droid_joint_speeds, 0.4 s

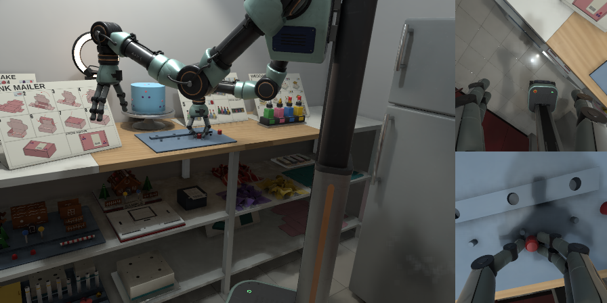R joints 14 10 78 8 -93 138, 488 -317 27, -3 -2 -100, -76 -64 4, 18, tips 0 -18 145, 12 18 146, -12 16 147. L joints 38 -6 78 -5 -115 91, 590 197 220, 0 0 -100, 0 -100 0, 126, tips 0 75 145, 12 -74 147, -12 -74 147. Torso joints 891. Base. Camera -61 1104 466, 26 -91 -32, -95 -29 6

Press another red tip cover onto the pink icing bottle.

[0.00, 0.02, 0.08, 0.02, -0.08, 0.02, 1.00, 0.000, -0.003, 0.000, 0.000, -0.011, 0.000, 0.000, 0.001, -0.001, 0.00, 0.00, 0.00, 0.00, 0.00, 0.00, 0.00, 0.000, 0.000, 0.000, 0.000, 0.000, 0.000, 0.000, 0.000, 0.000, 0.000, 0.000, 0.000, 0.000]
